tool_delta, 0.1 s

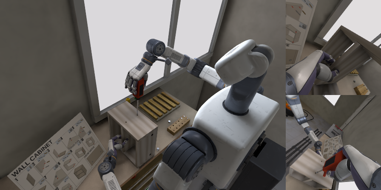R -4 592 750, -6 100 -6, -73 -9 -68, 36, tips 15 17 124, 21 67 126, 4 68 126, -12 61 121, -27 86 110. L -71 907 696, 73 18 66, 67 3 -74, 10, tips 20 -34 124, 23 -59 126, 7 -59 125, -10 -43 56, -22 -42 51. Base. Camera 1031, 2 64 77, 100 -4 0

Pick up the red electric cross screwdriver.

R499500501500500500485t500534491i500476492m500483493r500499499l500500500 L491502501500499499490t498476490i498514495m499512495r500500500l500500500 B500500500
